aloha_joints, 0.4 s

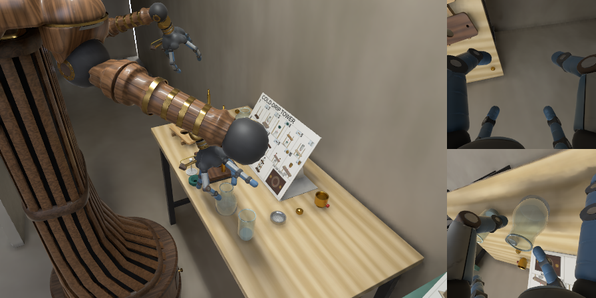R joints 50 77 -130 134 38 -98 64, 457 -280 823, 25 -41 -88, 85 52 0, 76, tips 0 -48 179, 142 0 161, 0 48 178, -145 0 159. L joints 92 68 -87 137 48 -96 -11, 557 492 1052, 44 23 -87, -65 74 -14, 150, tips 0 85 179, 85 0 179, 0 -85 179, -85 0 179. Torso joints 370. Base. Camera 91 -1104 1642, 32 75 -58, 92 -39 0
[1.612, 1.180, -1.516, 2.383, 0.839, -1.668, -0.197, 0.77, 0.000, 0.085, 0.179, 0.085, 0.000, 0.179, 0.000, -0.085, 0.179, -0.085, 0.000, 0.179, 0.873, 1.347, -2.274, 2.330, 0.672, -1.716, 1.119, 0.39, 0.000, -0.048, 0.179, 0.142, 0.000, 0.161, 0.000, 0.048, 0.178, -0.145, 0.000, 0.159, 0.370, 0.000, 0.000, 0.000]

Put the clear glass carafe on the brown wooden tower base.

[1.612, 1.180, -1.516, 2.383, 0.839, -1.668, -0.197, 0.77, 0.000, 0.085, 0.179, 0.085, 0.000, 0.179, 0.000, -0.085, 0.179, -0.085, 0.000, 0.179, 0.875, 1.348, -2.272, 2.330, 0.673, -1.715, 1.117, 0.29, 0.000, -0.036, 0.179, 0.146, 0.000, 0.158, 0.000, 0.037, 0.178, -0.147, 0.000, 0.157, 0.370, 0.000, 0.000, 0.000]
